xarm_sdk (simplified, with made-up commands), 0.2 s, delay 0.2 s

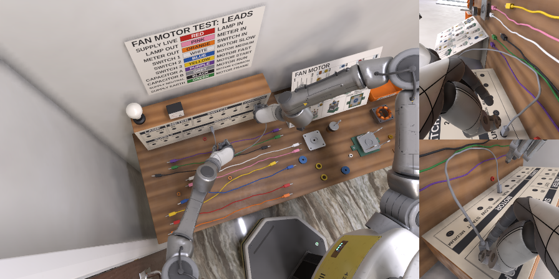R 641 -349 171, 52 -57 -64, 49 81 -33, 0, tips 17 39 134, 17 62 135, 7 49 67, -11 47 60. L 677 -115 112, 63 -39 -67, 53 85 0, 9, tips 16 -32 135, 16 -68 135, 7 -47 80, -11 -44 71. Base. Camera 480 174 1187, 22 -25 -94, -77 -64 -1
right.set_servo_cartesian([641.3, -348.6, 171.5, -152.9, 44.4, 168.7])
right.set_gripper_position(0)
right.move_thumb(16.7, 39.2, 133.5)
right.move_index(17.2, 61.8, 135.2)
right.move_middle(6.9, 49.2, 67.3)
right.move_ring(-10.8, 47.2, 59.7)
left.set_servo_cartesian([677.2, -114.8, 112.2, -180.0, 48.1, 148.1])
left.set_gripper_position(74)
left.move_thumb(15.5, -32.3, 134.6)
left.move_index(16.3, -68.5, 135.5)
left.move_middle(7.2, -46.7, 80.2)
left.move_ring(-10.6, -43.8, 70.8)
base.move(0.0, 0.0, 0.0)

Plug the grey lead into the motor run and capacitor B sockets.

right.set_servo_cartesian([644.1, -351.3, 171.5, -152.9, 44.4, 168.9])
right.set_gripper_position(3)
right.move_thumb(21.6, 66.7, 121.7)
right.move_index(22.4, 34.7, 122.2)
right.move_ring(-10.8, 47.3, 59.7)
left.set_servo_cartesian([677.5, -115.0, 112.0, -180.0, 48.1, 148.1])
left.set_gripper_position(71)
left.move_thumb(15.8, -32.3, 134.7)
left.move_index(16.7, -67.7, 135.4)
left.move_middle(7.1, -46.7, 80.4)
left.move_ring(-10.6, -43.8, 70.9)
